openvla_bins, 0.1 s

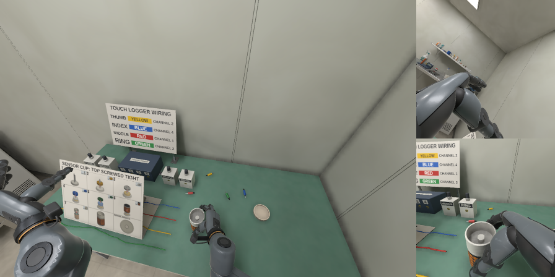R -37 357 661, -54 46 71, 33 -66 68, 89, tips 17 -6 124, 28 99 124, 6 100 125, -13 40 66. L -433 79 383, -25 -60 76, 90 15 42, 96, tips 17 13 122, 29 -106 123, 6 -107 125, -18 -107 121. Base. Camera 778, 0 -76 -65

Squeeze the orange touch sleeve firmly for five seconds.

126 131 131 129 125 138 238 128 128 128 128 128 128 128 128 128 128 128 128 128 128 128 128 128 128 255 128 128 128 128 128 128 128 128 128 128 128 128 128 128 128
